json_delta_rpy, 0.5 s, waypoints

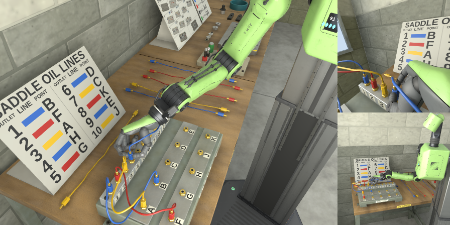R 539 -293 107, 55 34 -76, 61 -79 8, 1, tips 19 35 106, 18 59 107, 6 45 63, -11 43 56. Base. Camera 822 109 706, -56 -51 -65, -69 73 3

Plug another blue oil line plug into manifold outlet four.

{"arm": {"position": {"x": -4.2, "y": -0.5, "z": -8.2}, "rotation": {"roll": -0.1, "pitch": 0.5, "yaw": -0.1}, "grip": 0.00, "thumb": {"thumb_x": 1.5, "thumb_y": 18.8, "thumb_z": -11.0}, "index": {"index_x": 4.2, "index_y": -18.1, "index_z": -12.0}, "middle": {"middle_x": 0.0, "middle_y": 0.2, "middle_z": -0.3}, "ring": {"ring_x": 0.0, "ring_y": 0.0, "ring_z": 0.1}}, "base": {"forward": -0.1, "left": 0.0, "turn_left": 0.0}}
